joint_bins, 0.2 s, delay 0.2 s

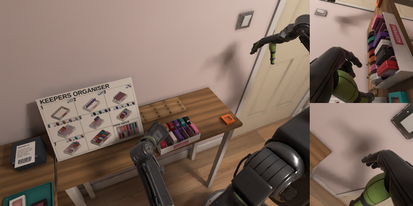R joints 72 65 -33 114 -107 102 -144, 450 -332 1078, 0 0 -100, 100 0 0, 96, tips 15 -12 123, 21 106 124, 4 106 125, -13 107 122, -28 104 102. L joints 0 50 12 110 99 -63 -92, 459 303 883, 67 -18 -72, -4 96 -27, 41, tips 15 -8 125, 15 -85 125, 6 -44 74, -10 -40 66, -21 -40 59. Torso joints 355. Base. Camera -24 613 1621, 61 -39 -69, -54 -84 -1

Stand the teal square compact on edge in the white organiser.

128 128 128 128 128 128 128 255 128 128 128 128 128 128 128 128 128 128 128 128 128 128 128 128 125 133 117 135 118 84 109 128 128 128 128 128 128 128 128 128 128 128 128 128 128 128 128 128 128 128
